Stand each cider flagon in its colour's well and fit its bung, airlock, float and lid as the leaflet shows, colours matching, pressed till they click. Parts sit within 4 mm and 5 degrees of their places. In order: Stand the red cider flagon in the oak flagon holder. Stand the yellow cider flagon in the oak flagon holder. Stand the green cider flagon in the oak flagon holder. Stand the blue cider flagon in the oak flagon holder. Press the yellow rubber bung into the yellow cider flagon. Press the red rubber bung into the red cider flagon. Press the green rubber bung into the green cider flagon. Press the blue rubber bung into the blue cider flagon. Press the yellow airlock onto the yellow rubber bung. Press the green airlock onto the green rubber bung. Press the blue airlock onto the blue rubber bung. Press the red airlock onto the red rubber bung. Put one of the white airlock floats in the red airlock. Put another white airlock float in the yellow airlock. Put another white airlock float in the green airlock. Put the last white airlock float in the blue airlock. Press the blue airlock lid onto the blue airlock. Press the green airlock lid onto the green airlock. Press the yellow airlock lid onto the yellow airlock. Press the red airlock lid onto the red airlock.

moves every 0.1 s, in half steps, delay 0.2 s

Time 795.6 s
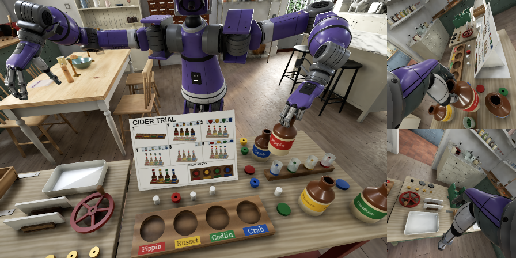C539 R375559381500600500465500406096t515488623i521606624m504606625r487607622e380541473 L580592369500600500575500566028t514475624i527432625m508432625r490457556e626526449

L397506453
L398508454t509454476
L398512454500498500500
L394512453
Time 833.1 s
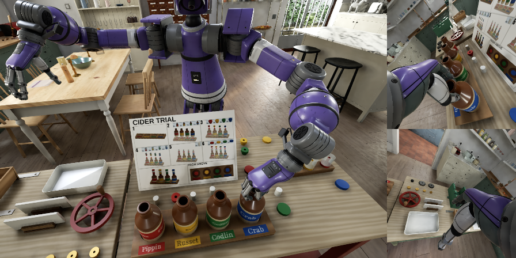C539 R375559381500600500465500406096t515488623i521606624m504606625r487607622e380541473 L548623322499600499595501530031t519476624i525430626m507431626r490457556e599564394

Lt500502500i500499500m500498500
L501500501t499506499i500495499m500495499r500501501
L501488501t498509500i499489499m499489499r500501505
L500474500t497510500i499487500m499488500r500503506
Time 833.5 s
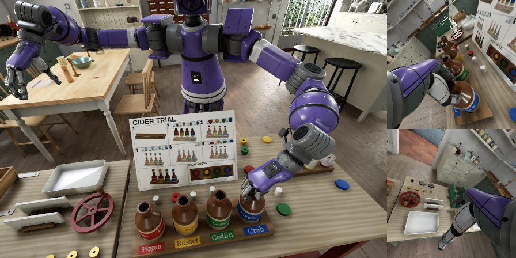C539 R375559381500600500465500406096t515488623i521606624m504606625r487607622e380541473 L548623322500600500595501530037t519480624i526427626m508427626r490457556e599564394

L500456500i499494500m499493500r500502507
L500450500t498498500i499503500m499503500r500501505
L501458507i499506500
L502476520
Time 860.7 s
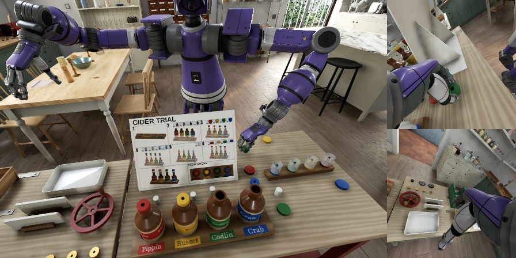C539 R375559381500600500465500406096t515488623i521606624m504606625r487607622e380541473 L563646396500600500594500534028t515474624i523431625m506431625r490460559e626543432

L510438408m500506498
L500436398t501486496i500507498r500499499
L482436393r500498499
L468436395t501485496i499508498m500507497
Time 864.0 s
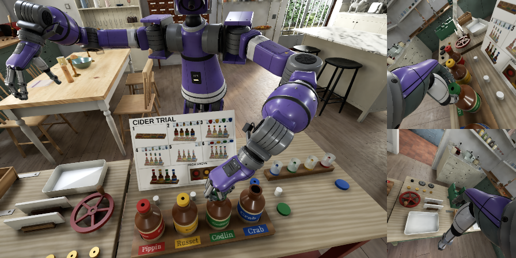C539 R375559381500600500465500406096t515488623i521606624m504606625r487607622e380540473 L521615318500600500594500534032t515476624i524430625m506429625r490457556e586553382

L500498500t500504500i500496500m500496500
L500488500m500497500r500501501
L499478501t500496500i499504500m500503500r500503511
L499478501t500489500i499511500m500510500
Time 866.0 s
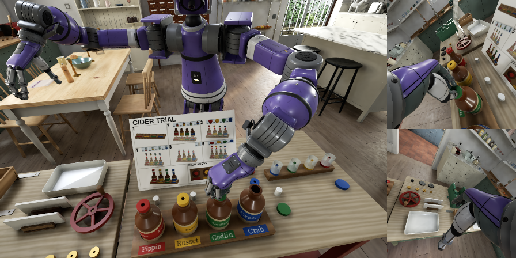C539 R375559382500600500465500406096t515488623i521606624m504606625r487607622e380541473 L520612317499600499594501534011t516465624i524440625m506439625r490460566e586552382

Lt499506502i500496501
L504526502m500498501
L504518502i501497501
L504506502t499507502
L504498502t499508502
L503490500
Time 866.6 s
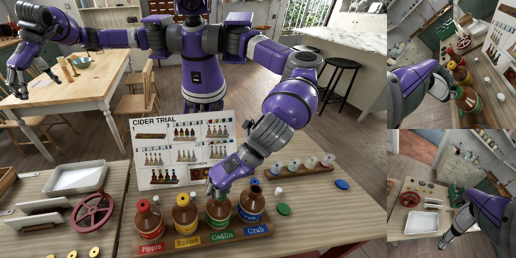C539 R375559382500600500465500406096t515488623i521606624m504606625r487607622e380541473 L520612318500600500594500534012t515465624i524439625m506439625r490460566e586551382

L501482501t500503500i500501500
L501480501t500499499i499501499
L512484508t501503498i499495499m500494499
L525488516t501509499i500489499m500488499
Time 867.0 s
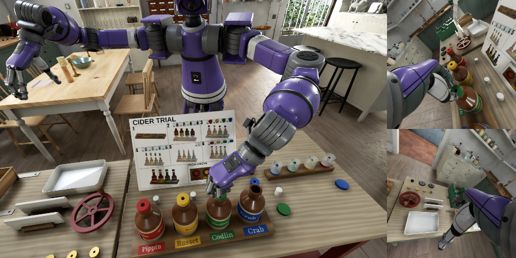C539 R375559381500600500465500406096t515488623i521606624m504606625r487607622e380541473 L521610318500600500594500534020t514472625i524437626m506437626r490460566e587550382

L541492531t500512500i500486500m500486500
L557496543t500509500
L572508557
L580522566e573494561
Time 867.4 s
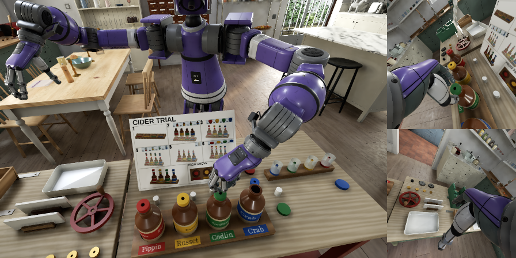C539 R375559381500600500465500406096t515488623i521606624m504606625r487607622e380541473 L527607322500600500594500534041t515481624i524425625m506425625r490460566e596549388

L582544572
L576562571
L572580570501502499500
L566586565
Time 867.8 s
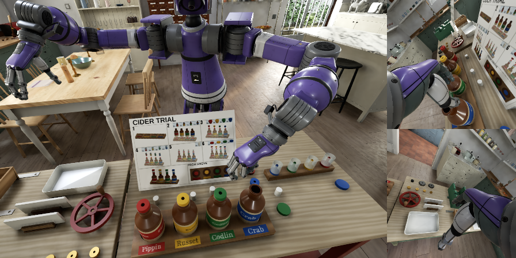C539 R375559381500600500465500406096t515488623i521606624m504606625r487607622e380541473 L543613336500600499594500534046t515484624i524422625m506422626r490460566e611549401

L560582556501504501500
L557578549501504501500
L542570532
L527564521501502499500
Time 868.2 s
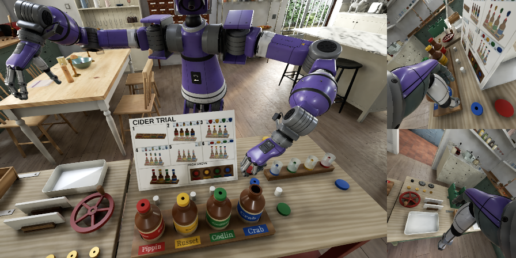C539 R375559381500600500465500406096t515488623i521606624m504606625r487607622e380541473 L557630349500600500595501532047t515484624i524422625m506422626r490460566e617551411

L515552511
L507534505
L501518501
hold
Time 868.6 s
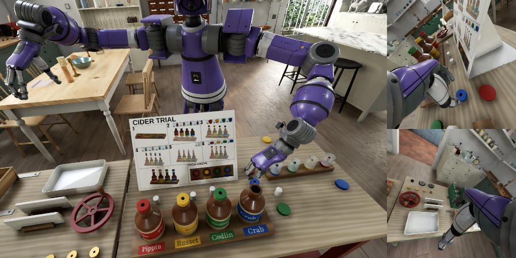C539 R375559381500600500465500406096t515488623i521606624m504606625r487607622e380541473 L562642353500600500595500531047t515484624i524422625m506422626r490460566e616554410

hold
hold
L500508500
L500518500
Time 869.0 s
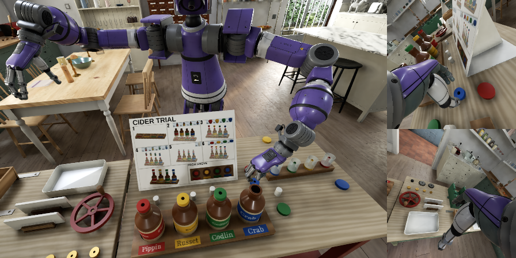C539 R375559381500600500465500406096t515488623i521606624m504606625r487607622e380541473 L562644353500600500595500531047t515484624i524422625m506422626r490460566e616554410

L500532500
L500540500e487514485
L500536500
L499524499t500497500i500502500m500503500
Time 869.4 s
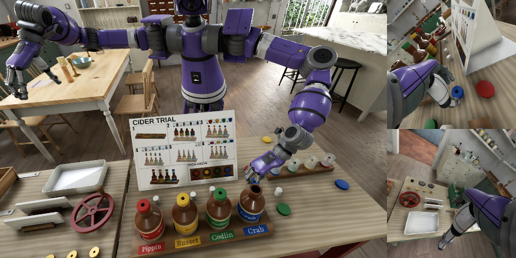C539 R375559381500600500465500406096t515488623i521606624m504606625r487607622e380541473 L562650353500600501595500531047t515484624i524422625m506422626r490460566e614557408

L500516500t500495500i500501500m500502499
L500508500t500491499i500504500m500504499r500500498
L500504500t500496500i500504500m500505500r500500501
Lt500497500i500505500r500500501
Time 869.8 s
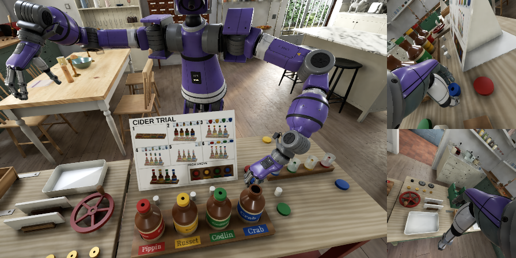C539 R375559381500600500465500406096t515488623i521606624m504606625r487607622e380540473 L562653353500600501595500531039t515479624i524424625m506425625r490460565e613559407

Lt500498500i500505500m500504500
Lt500497500i500505500m500505500
Lt500502500i501500500m500505500
Lt500501500i500501500m500501500
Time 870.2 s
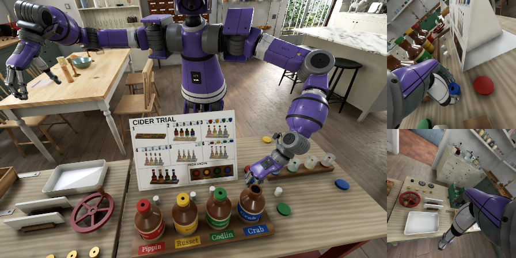C539 R375559381500600500465500406096t515488623i521606624m504606625r487607622e380540473 L562654353500600500595500531032t515476624i524430625m506430625r490460566e613559407

Lt501493499i499503499m500501499r500500499
Lt501487498i499506499m500503498r500500497
Lt500493499i500503499m500502499
L500498500t500493499i500504499m500503499r500500497
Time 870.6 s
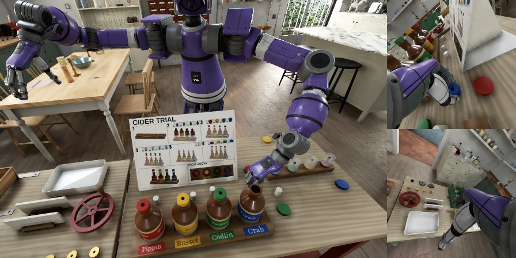C539 R375559381500600500465500406096t515488623i521606624m504606625r487607622e380540473 L562654353500600500595500531030t515475624i523431625m506431625r490460565e613559407

L500488500t500492498i499505499m500504499r500500497
L499472499t501491498r500500497
L499452496t501489498i499506499m500505499r500500497
L498434491r500500497
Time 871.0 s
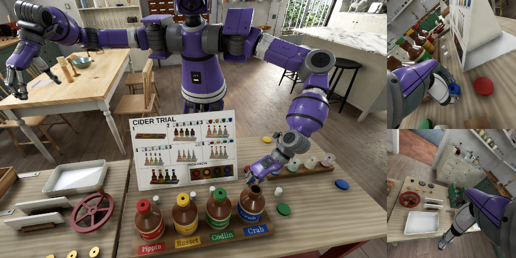C539 R375559381500600500465500406096t515488623i521606624m504606625r487607622e380540473 L562651353500600501595500531029t515475624i523431625m506431625r490460561e614557408

L493418480i500507499m500506499
L486404467500498500500t501489497m500506498r500499498
L480392453r500499498
L476388446t501488497
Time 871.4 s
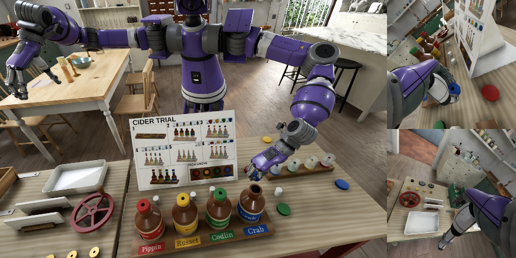C539 R375559381500600500465500406096t515488623i521606624m504606625r487607622e380540473 L561634349500600500595500531028t515475624i524432625m507432625r490459558e616552410

L469390434t501486497i499507498m499506498r500499499e478480463
L465404427500502500500
L464434423r499499499
L465462424500502500500t501486496
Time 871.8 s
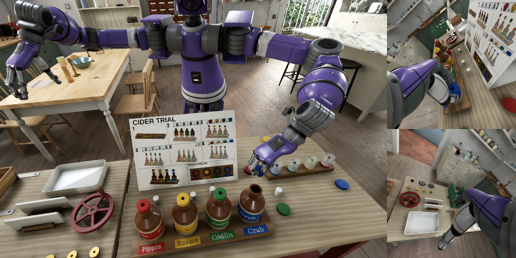C539 R375559381500600500465500406096t515488623i521606624m504606625r487607622e380541473 L555612336500600500595500531027t515474624i524432625m506432625r490458556e612548403

L471486440m500507497
L480498459r500499500
L490508480
L498514491
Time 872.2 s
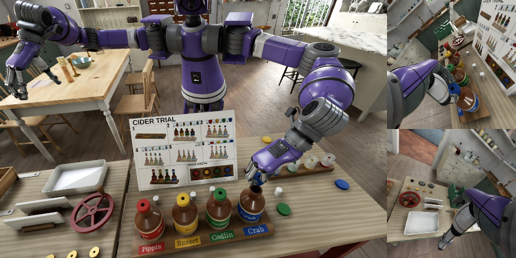C539 R375559381500600500465500406096t515488623i521606624m504606625r487607622e380541473 L549607323500600501595500530027t515474624i524432625m506432625r489457556e603549393

L501512499
hold
hold
hold
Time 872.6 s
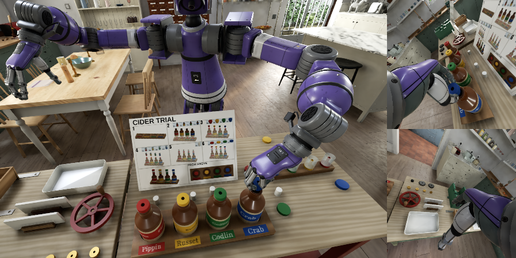C539 R375559381500600500465500406096t515488623i521606624m504606625r487607622e380541473 L548609322500600500595500530028t515475624i524432625m506432625r489456556e602550392

L500504500
L499510501
L499516501
L499520501
L500518500
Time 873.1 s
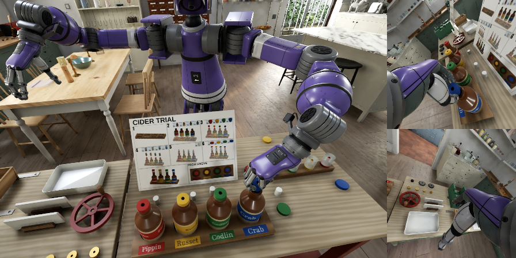C539 R375559381500600500465500406096t515488623i521606624m504606625r487607622e380541473 L548611322500600500595500530028t515475624i524432625m506432625r489456556e602550392

L499514499t501489498i499506499m500505499
L500510500t500496500i499502500m500502500
L500508500t500501500i500499500m500499500
Lt500501500i500499500
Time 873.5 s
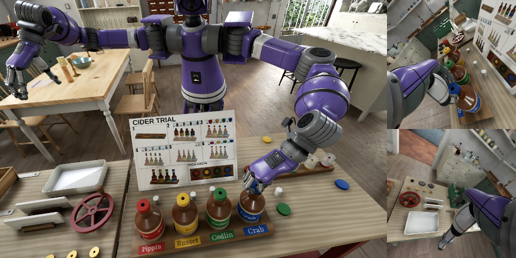C539 R375559381500600500465500406096t515488623i521606624m504606625r487607622e380541473 L548614322500600500595500530029t515476624i524431625m506432625r489456556e601552392

Lt500502499i500498499m500498499
Lt500502500i500498500m500498500
L500498500t500503500i500497500m500497500
L500488500i500497500m500497500r500501502
L500476500t500497500i499503500m501502500r501503510
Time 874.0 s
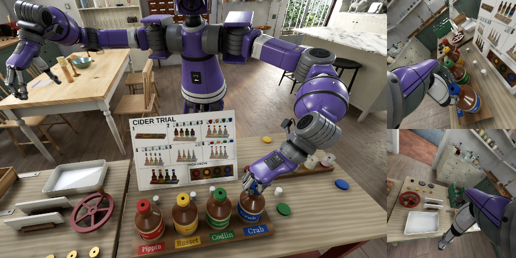C539 R375559381500600500465500406096t515488623i521606624m504606625r487607622e380541473 L548615322500600500595500530035t515478624i524429625m506429625r489456556e601552392

L500476500t500491500i499509500m501509500e503484500
L500486500t500489500i500511500m500511500
L500494500t500496500i500501500m500501500
Lt500501500i500501500m500501500
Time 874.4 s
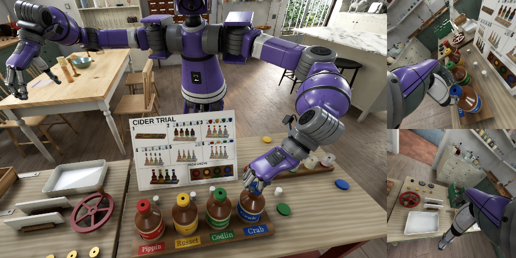C539 R375559381500600500465500406096t515488623i521606624m504606625r487607622e380541473 L548611322500600500595500530026t515474624i524433625m507433625r490460565e602549392

Lt500497500i500503500m500503500
Lt501495499i499504499m500504499
Lt500499500i500501500m500501500
L500502500t500499500i500501500m500501500
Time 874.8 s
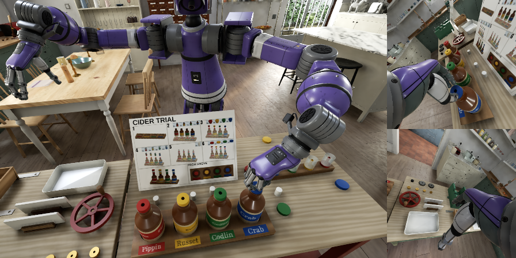C539 R375559381500600500465500406096t515488623i521606624m504606625r487607622e380541473 L548610322500600500595500530018t515470624i524437625m506437625r490459566e602549392

L500510500t500494498i500503499m500503499r500500499
L500516500t500499500i499500500m500501500r500500501
L500516500t500495499i500502500m500502500r500500499
L500518500t501492498i500504500m500504499r500500497
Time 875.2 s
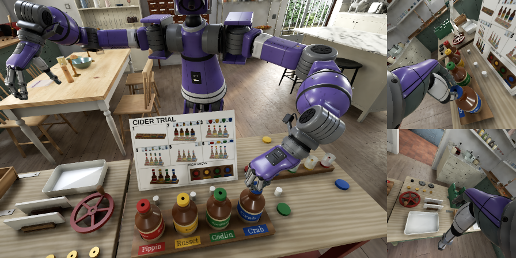C539 R375559381500600500465500406096t515488623i521606624m504606625r487607622e380541473 L548612322500600500595500530011t515465623i523440624m506440624r490459565e602550392

L501524501t501488497i500505499m500506498
L501528501t501490497r500500497
Lt500498500i500502500m499500500r500500497
Lt499512503i501494502m500493502r500500504
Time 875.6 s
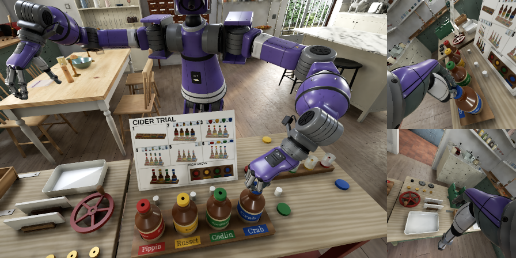C539 R375559382500600500465500406096t515488623i521606624m504606625r487607622e380541473 L547612322499600499595501530000t516457621i523443624m506444623r490459563e601551392

L510524502t499512504i501492503m500493503
Lt499513503i501491503
L508522503t498514504i501491503m501495502
L507514502t498515504i501490503m501495502
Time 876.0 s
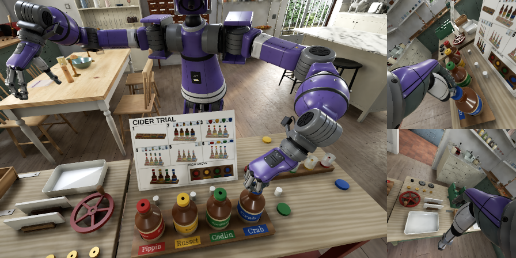C539 R375559382500600500465500406096t515488623i521606624m504606625r487607622e380541473 L547612322498600499595502530001t516459622i523444624m506442624r490460566e601551392

L507504502t498515504i501490503
L504496502t498515503i501490503m500496502
L501490501t499512502m500499501
L499484501t500499500m500501500
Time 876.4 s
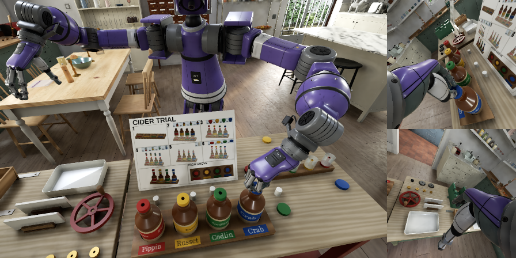C539 R375559381500600500465500406096t515488623i521606624m504606625r487607622e380541473 L548612322500600500595500530017t515469625i524437626m507437626r490459566e602550392

L501480501t501496499i500502499m500500499
L508484509t501500498i500498498m500494499
L517488517500496500500t501508499i500492499m500488500
L532488530500492500500t500513500i500487499m500485500
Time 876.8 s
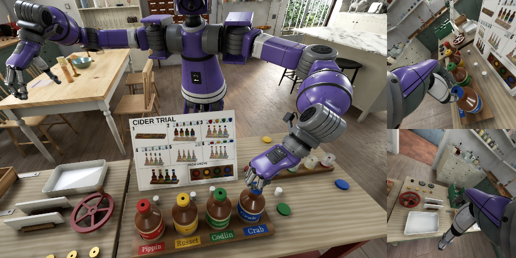C539 R375559381500600500465500406096t515488623i521606624m504606625r487607622e380541473 L548609323500600500595500530022t515472625i524434627m507437626r490459566e603549393

L550488541500490500500t500510500
L569496551500482500500
L584508556501474501500
L597524555501466501500
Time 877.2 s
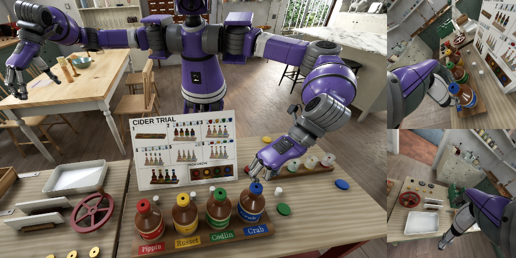C539 R375559381500600500465500406096t515488623i521606624m504606625r487607622e380541473 L556606329500600499593500536048t515484625i524421625m507421625r490459566e612547403

L603536553500460500500
L603544550501456499500
L600548550503454500500
L603552553500450500500
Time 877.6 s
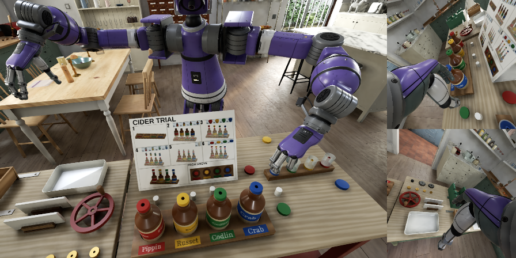C539 R375559381500600500465500406096t515488623i521606624m504606625r487607622e380541473 L577611341500600499581500559050t515485624i524420625m507420625r490459566e623544422

L602548554500450500500e520484571
L600546558500448500500e514486567
L598544560500448500500
L591540561500452500500
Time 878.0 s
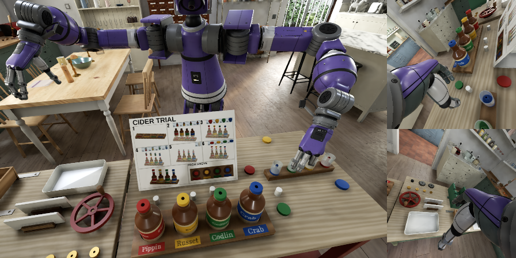C539 R375559381500600500465500406096t515488623i521606624m504606625r487607622e380540473 L598622352500600500554500584050t515485624i524420625m507420625r490459566e627540437

L583530557500456500500
L566524551501464499500
L556520542501472499500
L541514531500480500500
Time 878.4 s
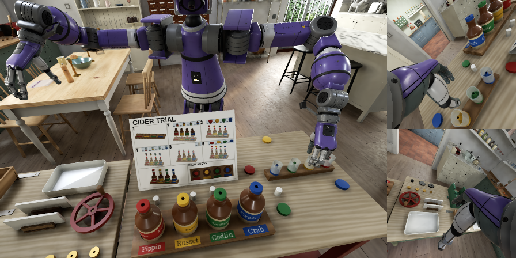C539 R375559381500600500465500406096t515488623i521606624m504606625r487607622e380541473 L617629365499600500523500597050t515485624i524420625m507420625r490459566e628535446

L527508521500486500500
L513502512
hold
hold
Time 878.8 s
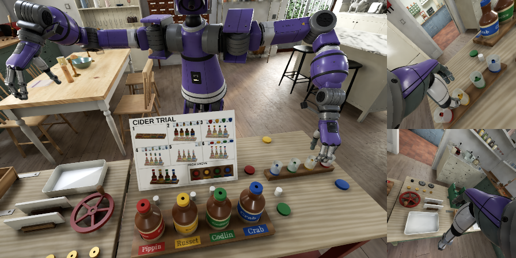C539 R375559381500600500465500406096t515488623i521606624m504606625r487607622e380541473 L624632371499600500509500600050t515485624i524420625m507420625r490459566e628532448

L501502499
hold
L500500500
L500502500
